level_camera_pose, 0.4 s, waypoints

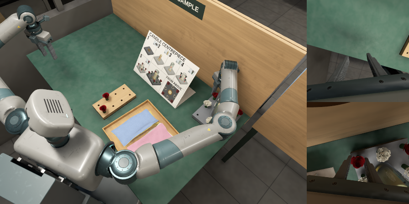R 391 1016 698, 0 100 0, 35 0 -94, 43. L -594 839 860, 0 100 0, 92 0 -38, 61. Base. Camera 1078, 1 84 54, 100 -1 0
R598754424500600500535500406043 L352710465500600500592500462061 B500500500

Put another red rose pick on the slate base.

R598754425500600500535500406056
